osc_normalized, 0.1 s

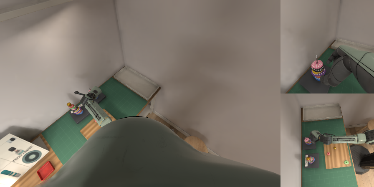R 679 374 155, 30 44 -85, 82 -57 0, 31, tips 20 22 149, 20 91 150, 8 52 88, -13 48 78. Base. Camera 100 -9 980, 53 -7 -84, -13 -99 0

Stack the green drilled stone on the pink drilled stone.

[-0.139, -0.029, -0.027, 0.005, -0.007, -0.037, 0.47, 0.000, 0.000, 0.000, 0.000, 0.000, 0.000, 0.000, -0.001, 0.007, 0.000, 0.000, 0.000, 0.000, 0.000, 0.000]
